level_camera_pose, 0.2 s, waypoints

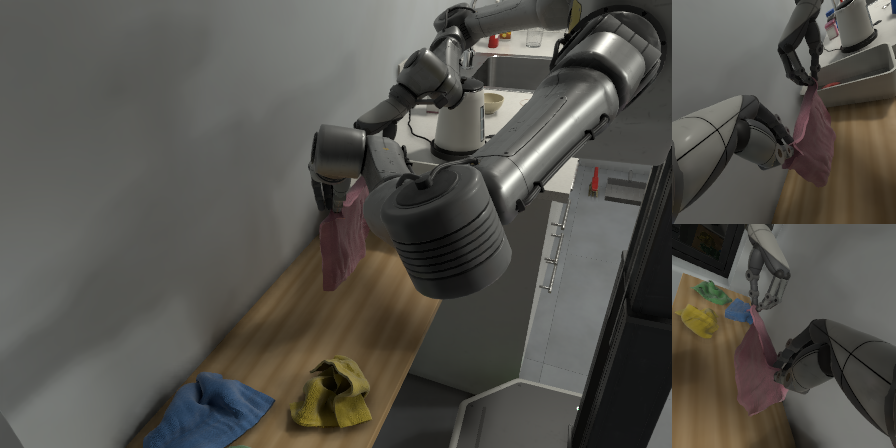R 48 519 1043, -16 98 -8, -89 -18 -43, 1, tips 17 44 134, 26 59 135, 6 63 137, -11 55 131. L -34 520 880, -4 98 17, 21 18 -96, 0, tips 18 -46 133, 25 -63 136, 7 -60 134, -11 -55 131. Camera 818, -3 54 84, 100 6 0
R512630511484598492411482457001t500500500i500500500m500500500r500500500 L492630470496598517521518404000t500500500i500500500m500500500r500500500

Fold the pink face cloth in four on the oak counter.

R512630511485598492411483458000t504531485i495483492m499486494 L491630470496598517522518404000t503474486i497520491m499509496
